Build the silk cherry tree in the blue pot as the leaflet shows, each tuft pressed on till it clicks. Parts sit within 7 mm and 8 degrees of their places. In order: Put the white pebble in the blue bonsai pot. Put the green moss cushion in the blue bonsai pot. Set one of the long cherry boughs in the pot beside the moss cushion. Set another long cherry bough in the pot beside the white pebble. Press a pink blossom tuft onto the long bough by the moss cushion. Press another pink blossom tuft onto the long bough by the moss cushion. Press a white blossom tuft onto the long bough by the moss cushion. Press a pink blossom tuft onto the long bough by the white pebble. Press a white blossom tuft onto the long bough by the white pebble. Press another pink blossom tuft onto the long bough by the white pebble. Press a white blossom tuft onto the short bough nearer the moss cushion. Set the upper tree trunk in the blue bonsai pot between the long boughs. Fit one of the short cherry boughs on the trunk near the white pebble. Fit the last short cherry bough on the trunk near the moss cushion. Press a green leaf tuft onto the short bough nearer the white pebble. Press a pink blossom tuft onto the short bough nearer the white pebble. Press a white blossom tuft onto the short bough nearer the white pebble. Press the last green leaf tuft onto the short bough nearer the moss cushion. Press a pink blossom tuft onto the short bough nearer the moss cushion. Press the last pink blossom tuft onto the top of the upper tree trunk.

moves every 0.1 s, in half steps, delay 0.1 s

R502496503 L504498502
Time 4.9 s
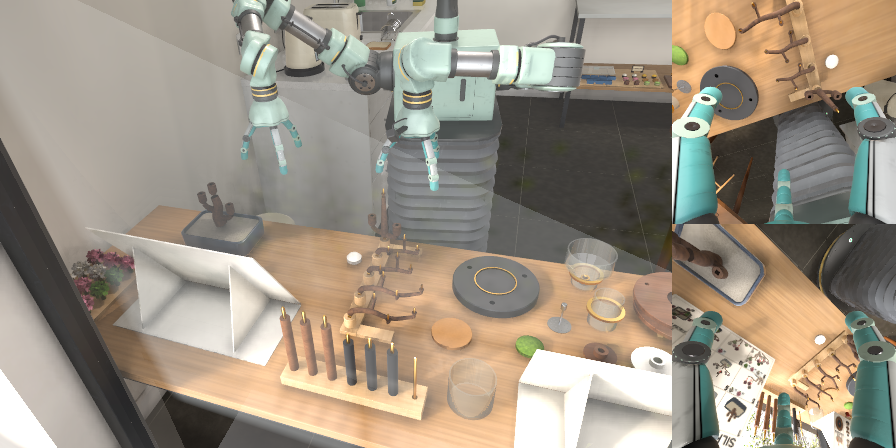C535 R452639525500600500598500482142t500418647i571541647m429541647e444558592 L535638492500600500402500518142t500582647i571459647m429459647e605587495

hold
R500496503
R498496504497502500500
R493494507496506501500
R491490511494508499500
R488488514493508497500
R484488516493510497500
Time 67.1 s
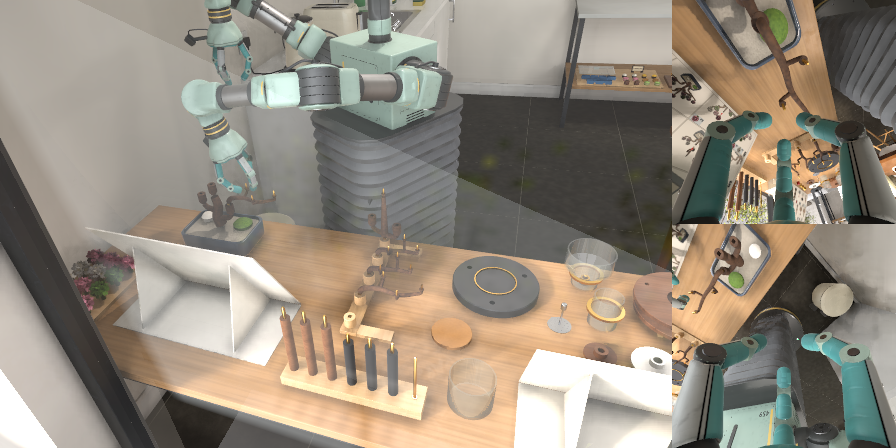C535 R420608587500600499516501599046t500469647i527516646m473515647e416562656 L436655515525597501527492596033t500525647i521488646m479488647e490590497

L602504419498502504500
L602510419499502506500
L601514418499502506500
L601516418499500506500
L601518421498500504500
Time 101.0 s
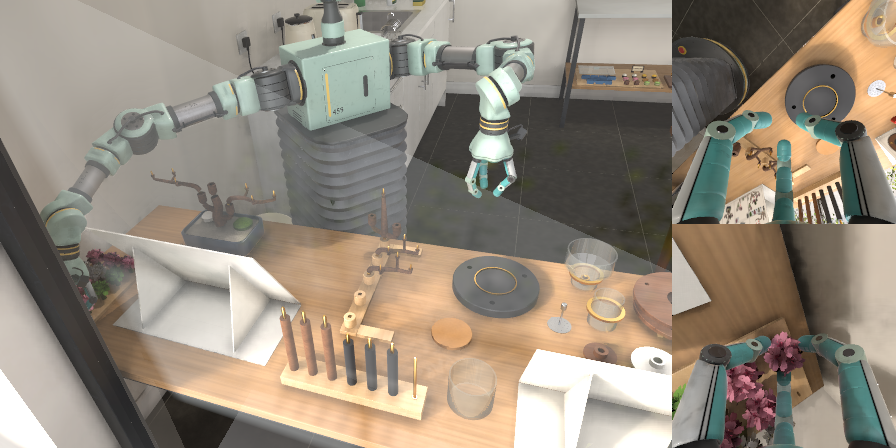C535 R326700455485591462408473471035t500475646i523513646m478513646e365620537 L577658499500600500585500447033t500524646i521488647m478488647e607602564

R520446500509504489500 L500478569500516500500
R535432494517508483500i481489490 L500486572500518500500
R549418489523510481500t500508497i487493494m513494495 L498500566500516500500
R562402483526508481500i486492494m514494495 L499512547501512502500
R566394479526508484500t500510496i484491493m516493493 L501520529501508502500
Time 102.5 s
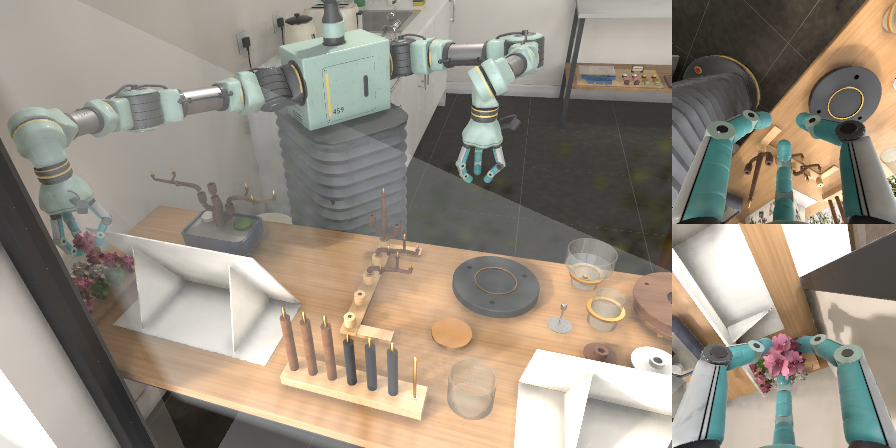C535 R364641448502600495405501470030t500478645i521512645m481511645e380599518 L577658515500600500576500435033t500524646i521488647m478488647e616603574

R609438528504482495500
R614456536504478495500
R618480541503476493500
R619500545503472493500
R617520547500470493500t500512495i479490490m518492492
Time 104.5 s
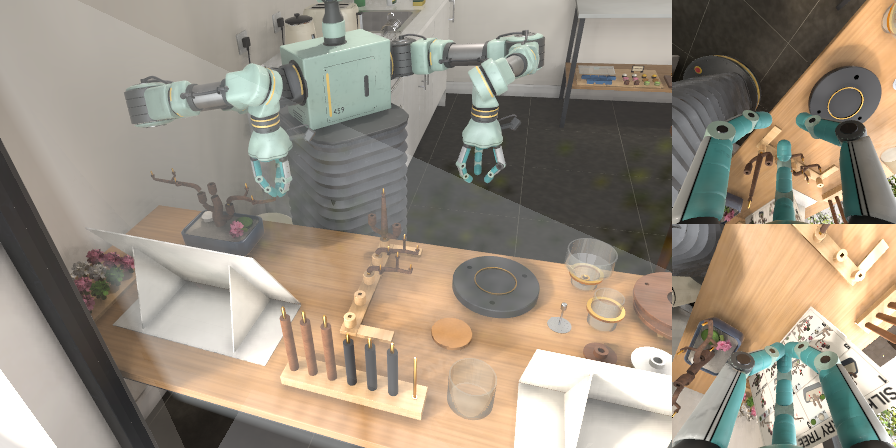C535 R457643489500600500479500402000t500493648i507504648m494504648e390595509 L577658515500600500576500435033t500524646i521488647m478488647e616603574

Rt500520488i478487483m524485481
Rt500519488i478487484
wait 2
Ri479487484
R500498503
R498498501
hold
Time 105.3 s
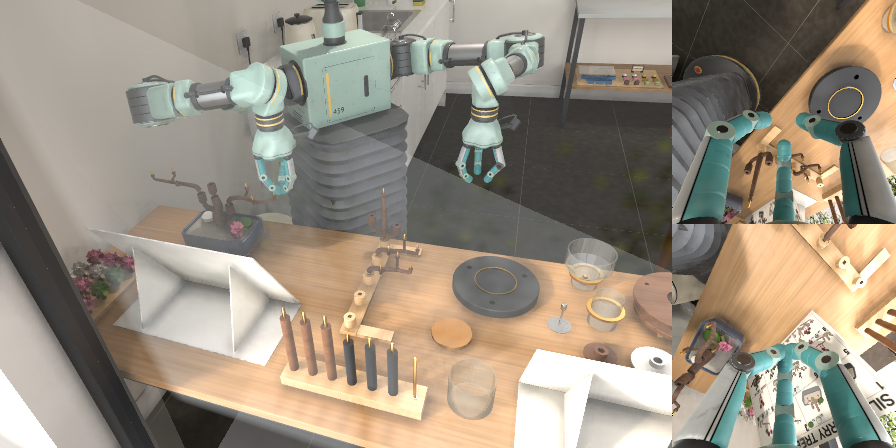C535 R458642490500600501481501402000t500495647i506504646m495504648e391594509 L577658515500600500576500435033t500524646i521488647m478488647e616603574

R500498503
hold
hold
B500500497
B500500487
B500500472
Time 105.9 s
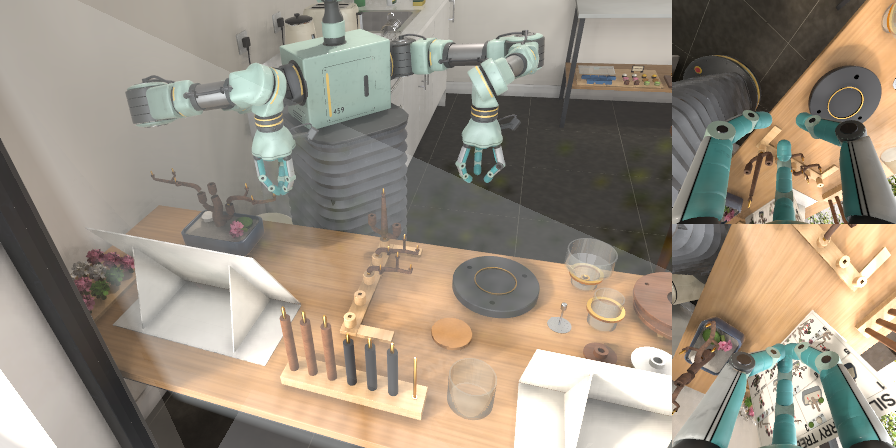C535 R458643490500600501480501402000t500495647i506504646m495504648e391594509 L577658515500600500576500435033t500524646i521488647m478488647e615603574

B499500457
B499500445
B499500435
B499500428
B499500424
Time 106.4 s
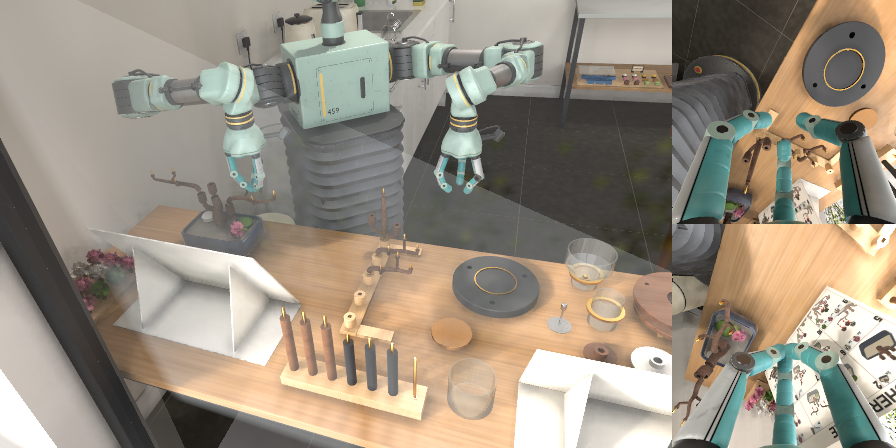C535 R439643497500600501465501406000t500495647i506504646m495504648e375594526 L560658503500600500565500424033t500524646i521488647m478488647e608603554

B499500424
R501498502498500501500 B499500426
B499500433
R502496503 B499500442
B500500454
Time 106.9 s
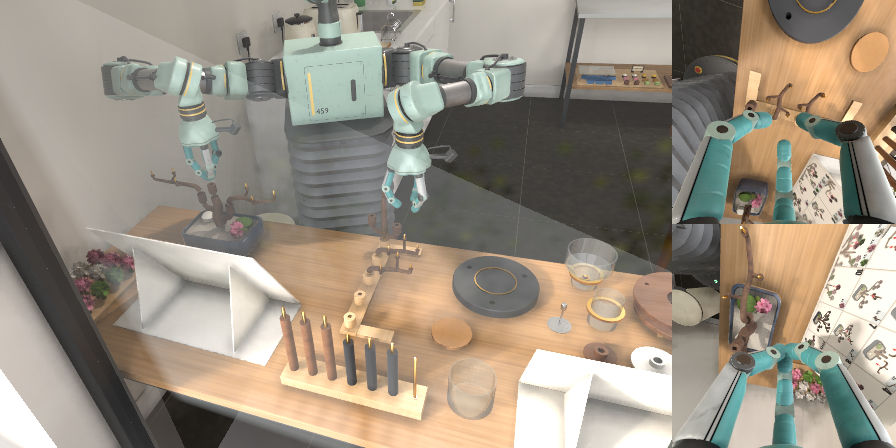C535 R409643514500600500441500419000t500495647i506504646m495504648e357595560 L528658489500600500542500409033t500524646i521488647m478488647e588603526

B500500467
B500500483
hold
hold
hold
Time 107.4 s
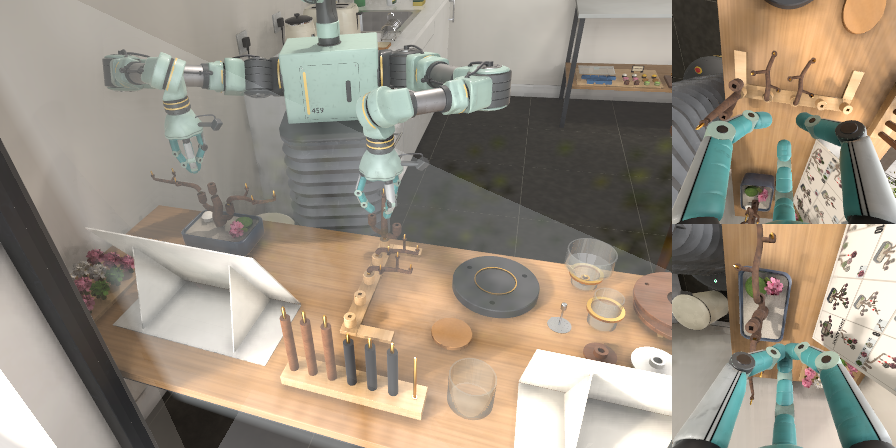C535 R400643523500600500434500425000t500495647i506504646m495504648e352594574 L515658485500600500533500406033t500524646i521488647m478488647e579603517

hold
hold
R508510497503502498500t500517489i480488485m522486482
R516526491507504493500t500506494i490494492m511492490
R524550483514506485500t500486499i508504498m492503497
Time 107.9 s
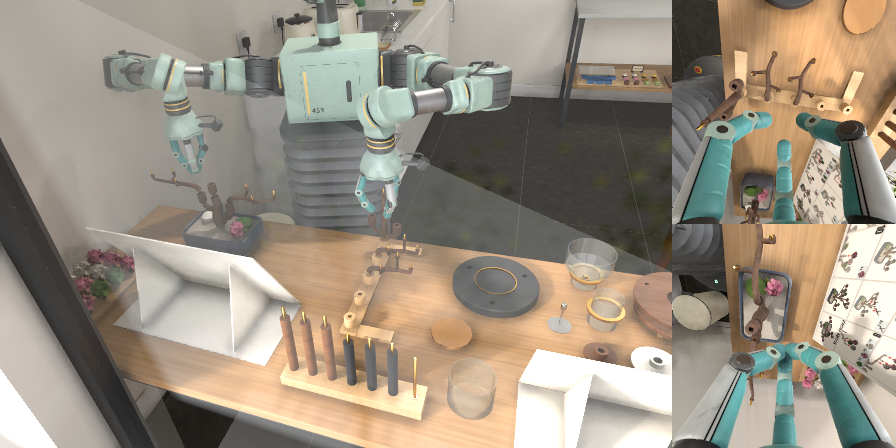C535 R401644523501600501433501426000t500495647i506504646m495504647e352595574 L515658486500600500533500406033t500524646i521488647m478488647e579603517

R528568477519508479500t500478500i520511500m479511499
R531588475525512470500t500482501i520512502m480512501
R530600476529514465500t500486501m485509502
R526608479529516462500
R520606483528516463500
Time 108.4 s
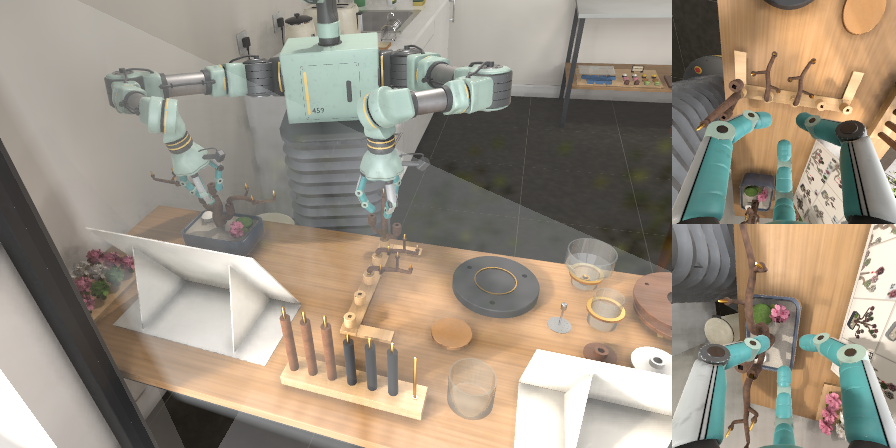C535 R407662518522596519431529434042t500471647i526515647m475515647e354603566 L515658485500600500533500406033t500524646i521488647m478488647e579603517

R513596488523514466500
R508580494517510473500
R504560499512508482500
R503542500506506488500
R503524500503504493500
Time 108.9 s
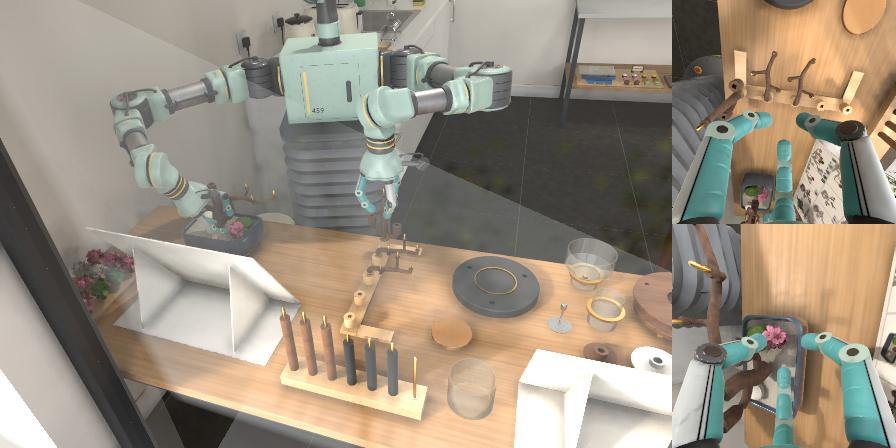C535 R410681516544585531434553447046t500469647i527515647m473515647e355617561 L515658485500600500533500406033t500524646i521488647m478488647e579603517

R501512502
R502502503502500499500
R501498502
hold
hold
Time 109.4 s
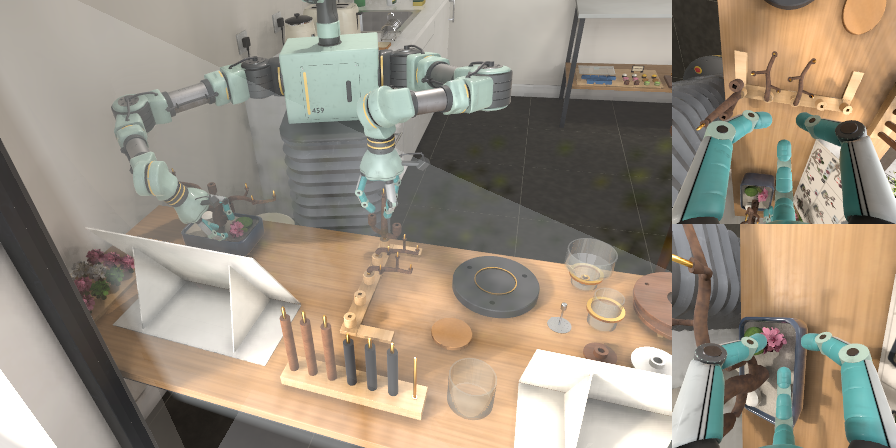C535 R410684516546583532435556449046t500469647i527515647m473515647e356619561 L515658485500600500533500406033t500524646i521488647m478488647e579603517

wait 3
R508506514
R510518525
R514526534500502500500
R516526533
R517524530
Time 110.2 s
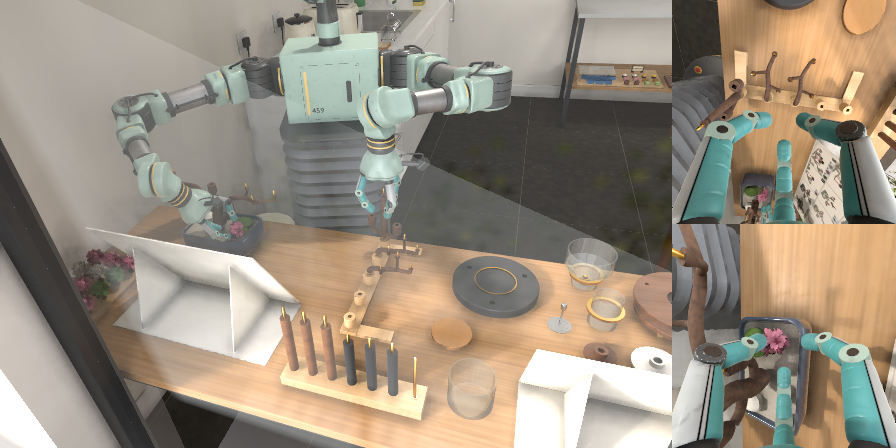C535 R411687519546583531435556449046t500469647i527516647m473515647e355620563 L515658485500600500533500406033t500524646i521488647m478488647e579603517

R519524526
R516522523
R517518520
R512512516
R508506511
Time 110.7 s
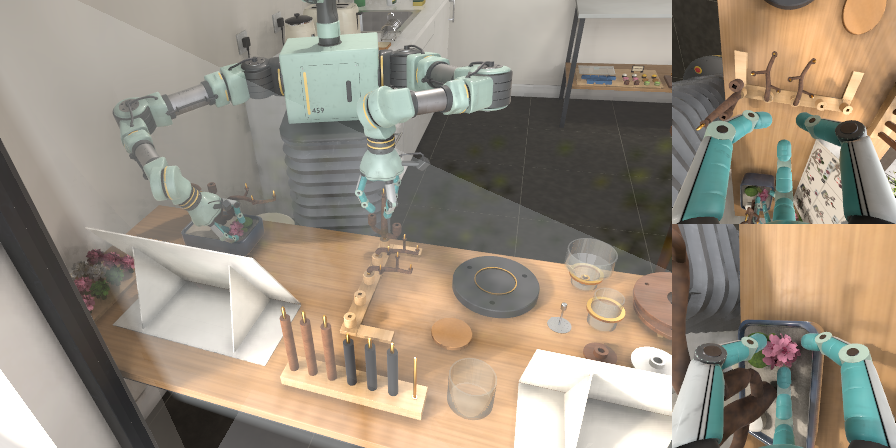C535 R415693524546583531435556449046t500469647i527516647m473515647e354623565 L515658485500600500533500406033t500524646i521488647m478488647e579603517

R505502507
hold
hold
hold
Rt500506500i496497500m505497500
hold
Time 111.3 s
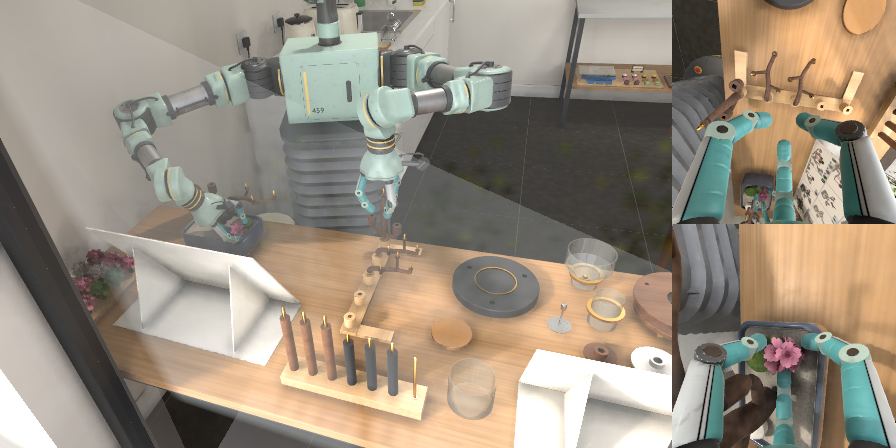C535 R416694526547583531435556449045t500469647i527515647m473515647e354624565 L515658485500600500533500406033t500524646i521488647m478488647e579603517

Rt500506500i496497500m505497500
Rt500506500i495498500m505497500
Rt500503500i499500500m501500500
Rt500506498i492496497m508495497
Rt500511495i485492493m515491492
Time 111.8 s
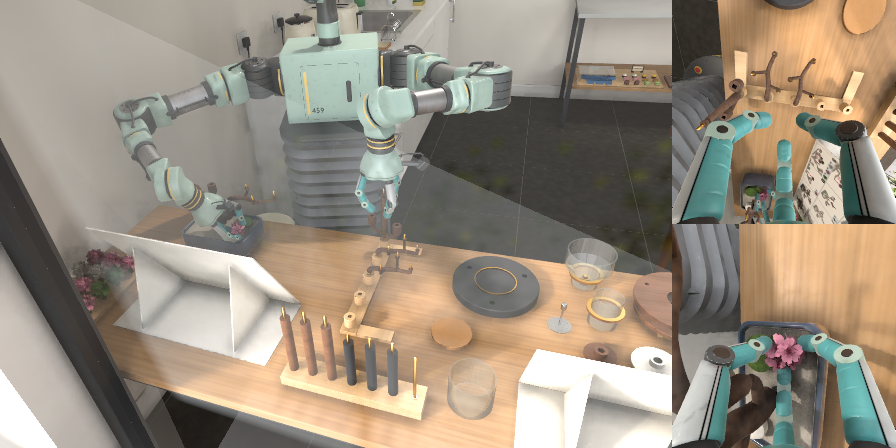C535 R416694526547583531435556449034t500476647i523513647m478513647e354624565 L515658485500600500533500406033t500524646i521488647m478488647e579603517

R501498502t500515493i480488490m521488489
hold
hold
Ri480490490m519489490
R501496502t500512494i482491491m517490491
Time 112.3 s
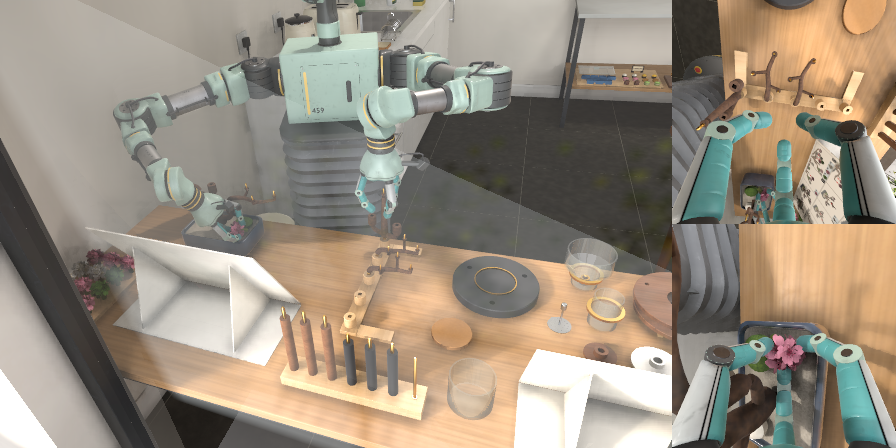C535 R416694526547583531435556449032t500478646i522512646m479512646e354624565 L515658485500600500533500406033t500524646i521488647m478488647e579603517

R498490497t500510496i484492493m515491493
R493484490t500509496i486493494m514493493
R490478485t500508497i487494495m513494494
R491476484i488494495m512494495
R490474483t500507497
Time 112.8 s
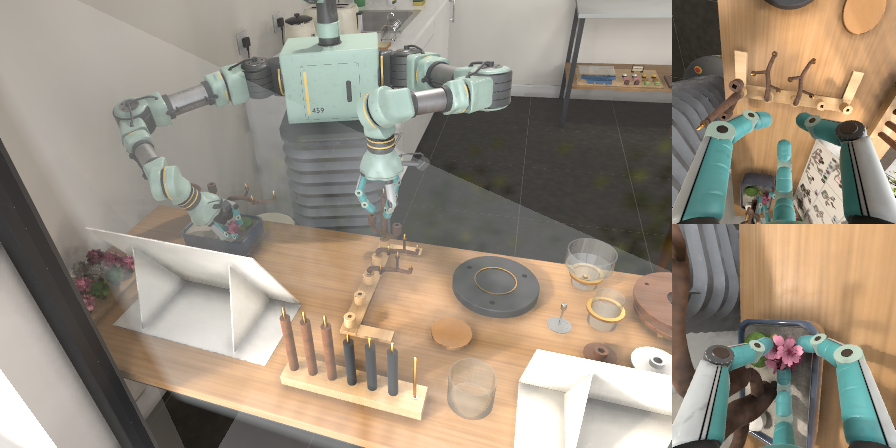C535 R414692524547583531435556449032t500478646i522512646m479512646e354623565 L515658485500600500533500406033t500524646i521488647m478488647e579603517

R487474482i489495495m511495495
R484468477i489495496
R481464474t500507498e507478485
R483466476t500506498m511495496
R486472480
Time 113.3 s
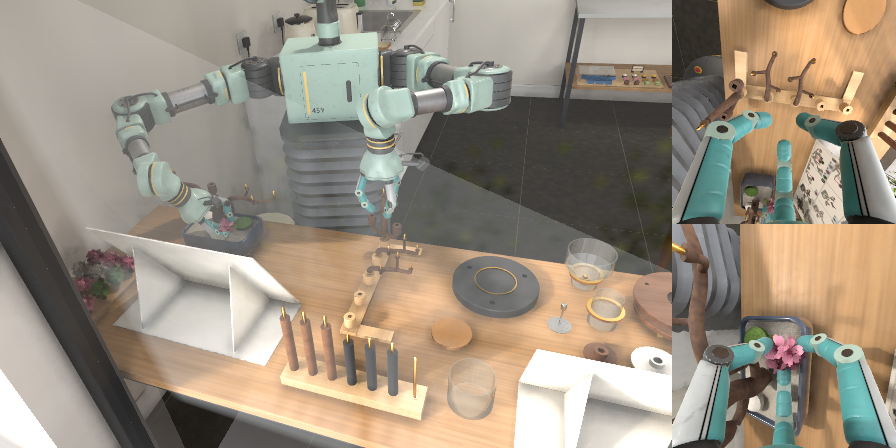C535 R410686518547583531435556449033t500477646i523513646m479512646e354620563 L515658485500600500533500406033t500524646i521488647m478488647e579603517

R493484490i490495496
hold
R501496502
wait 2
R504478502493506507500
R507456503486512515500
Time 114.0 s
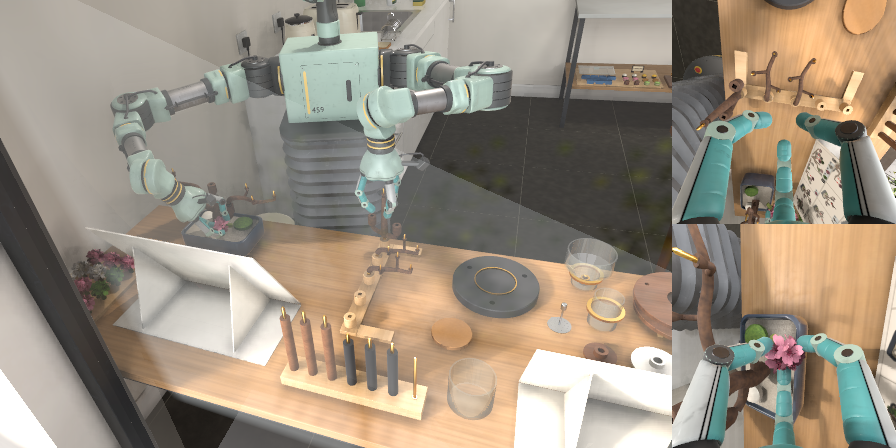C535 R409683516546583531434556449033t500477646i523512646m479512646e355618562 L515658485500600500533500406033t500524646i521488647m478488647e579603517

R515426507478520528500
R524410510472526537500
R538400512469534547500
R552402514468538552500
R565410515470540558500
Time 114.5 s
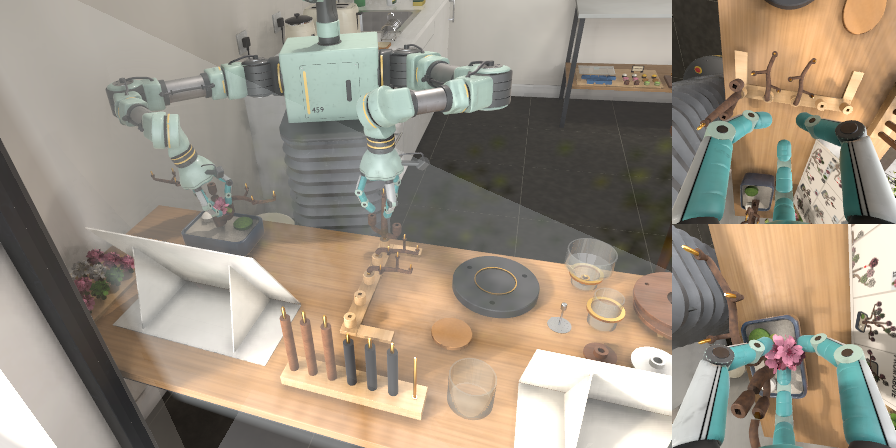C535 R413666517526596506414526455033t500477646i523512646m479512646e352610568 L515658486500600500533500406033t500524646i521488647m478488647e579603517

R573420516473542561500i489496496m511496496
R580430516477542563500
R589438518479542564500e647384362
R597448519484542563500
R603458520487540564500
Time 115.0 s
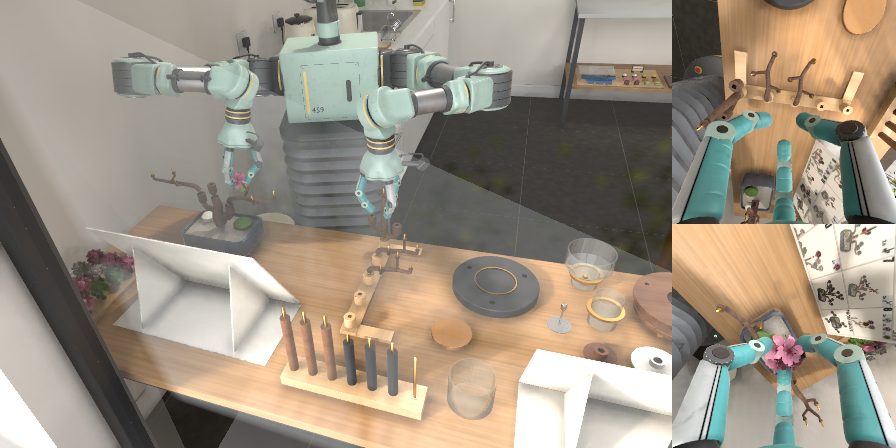C535 R428650520477596486404475485033t500477646i522513646m479513646e370590547 L515658485500600500533500406033t500524646i521488647m478488647e579603517

R602472518490536559500
R593486517494532551500
R571502513498524536500
R547510511500516524500
R522514506500508514500
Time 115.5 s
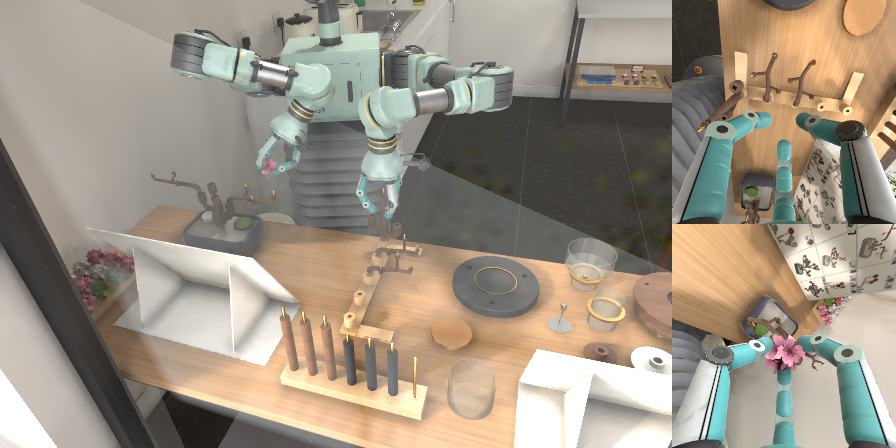C535 R448646523438578491421439510033t500477646i522513646m479513646e416575527 L516658485500600500533500406033t500524646i521488647m478488647e579603517

R506510505
hold
R500500503
hold
hold
hold
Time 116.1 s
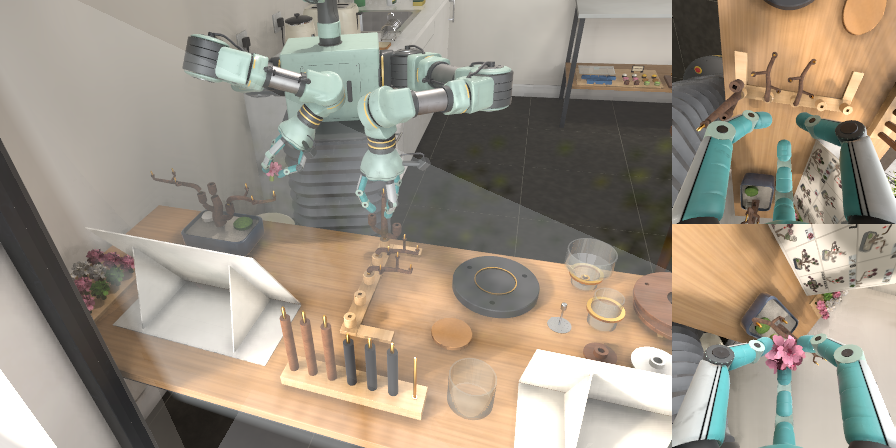C535 R449648524435575493424436512033t500477646i522513646m479513646e423576524 L516658485500600500533500406033t500524646i521488647m478488647e579603517

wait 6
R495500503
hold
hold
hold
R498504501506502498500
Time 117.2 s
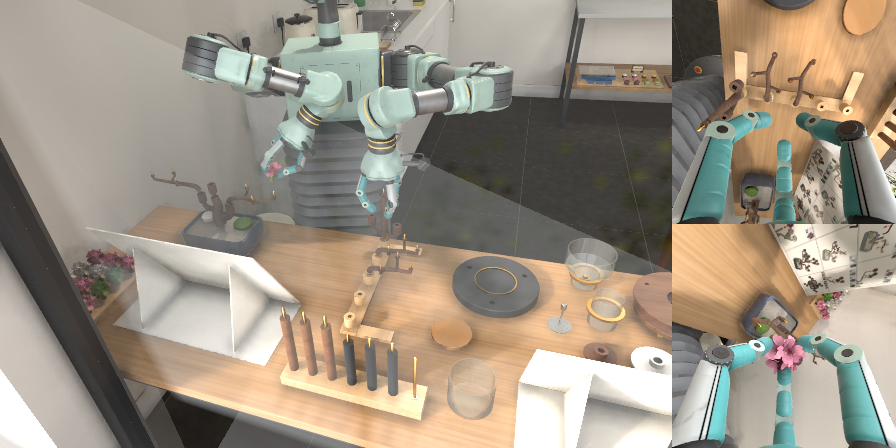C535 R449648524435575492424436511033t500477646i522513646m479513646e423577524 L516658485500600500533500406033t500524646i521488647m478488647e579603517

R498510501510502497500
R497516500517502496500
R496520498517500496500
R498522497514500495500
R497522500
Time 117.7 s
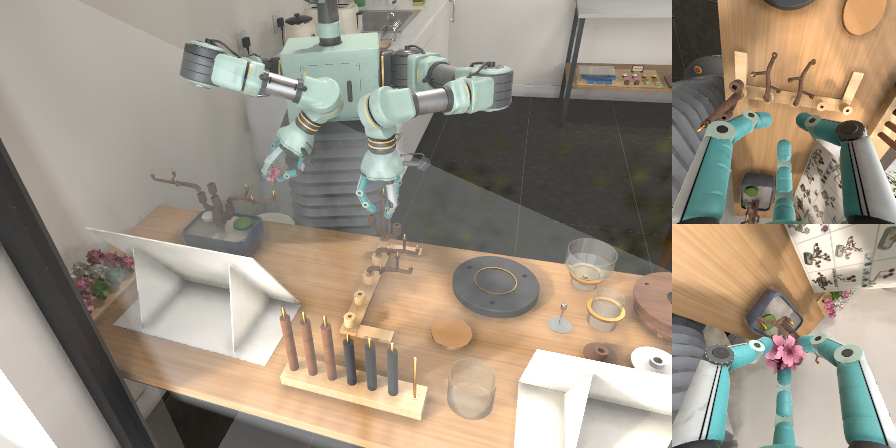C535 R449652524437577501423437505033t500477646i522513646m479513646e421580523 L516658485500600500533500406033t500524646i521488647m478488647e579603517

R500522503
R500520503
R500518503
R498514501t500505498i488497496
R500510503
